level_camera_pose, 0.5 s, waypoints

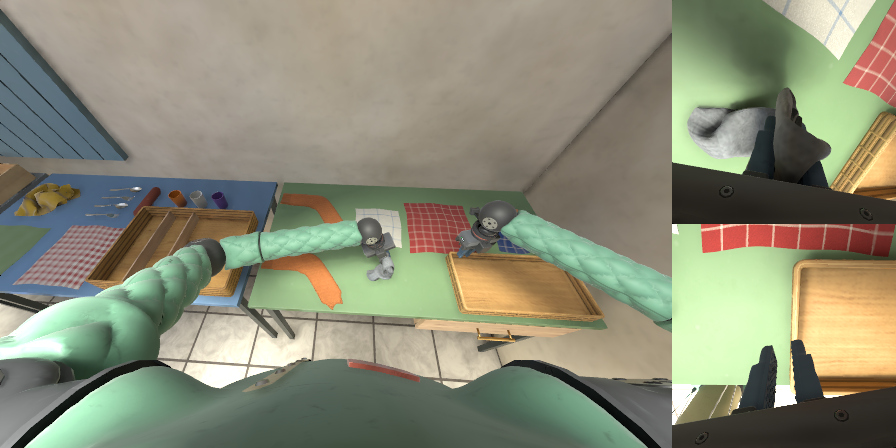R 452 696 403, 0 100 0, 98 0 18, 16. L 193 783 445, 43 90 7, 89 -43 16, 14. Base. Head 0 52. Camera 1668, 0 79 61, 100 0 0
R613674351500600500598500518016 L548696361543590507589457516014 B500500500 E500500

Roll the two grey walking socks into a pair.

L554703361567573512572432513010
